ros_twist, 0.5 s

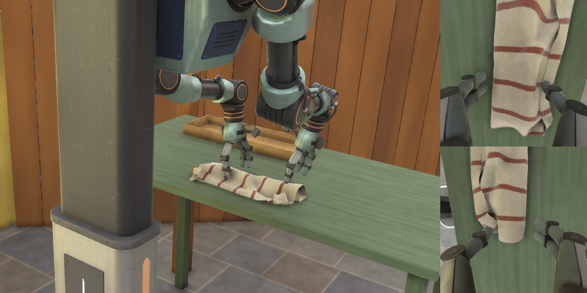R 558 -82 72, 0 22 -98, 100 1 0, 69, tips 0 -44 146, 12 43 147, -12 42 146. L 555 110 38, 0 -13 -99, -100 -1 0, 92, tips 0 55 146, 12 -54 147, -12 -54 147. Base. Camera -795 -681 660, 80 50 -34, 55 -83 6

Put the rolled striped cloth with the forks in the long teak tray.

right_twist: {linear: {x: -0.004, y: 0.002, z: -0.008}, angular: {x: -0.09, y: 0.00, z: 0.00}}
right_gripper: {position: 0.070}
right_thumb: {thumb_x: 0.000, thumb_y: 0.000, thumb_z: 0.000}
right_index: {index_x: 0.000, index_y: 0.000, index_z: 0.000}
right_middle: {middle_x: 0.000, middle_y: 0.000, middle_z: 0.000}
left_twist: {linear: {x: 0.000, y: 0.002, z: -0.001}, angular: {x: 0.02, y: 0.00, z: -0.01}}
left_gripper: {position: 0.092}
left_thumb: {thumb_x: 0.000, thumb_y: 0.000, thumb_z: 0.000}
left_index: {index_x: 0.000, index_y: 0.000, index_z: 0.000}
left_middle: {middle_x: 0.000, middle_y: 0.000, middle_z: 0.000}
cmd_vel: {linear: {x: 0.000, y: 0.000}, angular: {z: 0.000}}
